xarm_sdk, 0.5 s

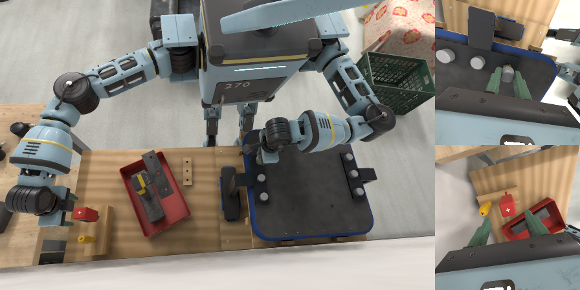R 444 -665 1003, 0 0 -100, -100 10 0, 72. L 354 3 1021, 0 -1 -100, -99 11 0, 27. Base. Camera 623 -268 1836, -38 13 -91, 16 98 7
right.set_servo_cartesian([444.2, -665.3, 1002.7, -180.0, 0.1, -95.7])
right.set_gripper_position(555)
left.set_servo_cartesian([354.2, 3.1, 1021.5, -179.9, -0.4, -96.0])
left.set_gripper_position(208)
base.move(0.0, 0.0, 0.0)

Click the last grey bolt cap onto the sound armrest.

right.set_servo_cartesian([444.4, -665.0, 1002.7, -180.0, 0.1, -95.7])
left.set_servo_cartesian([354.2, 4.9, 989.8, -179.8, -0.4, -96.0])
left.set_gripper_position(10)
base.move(0.1, 0.0, 0.0)
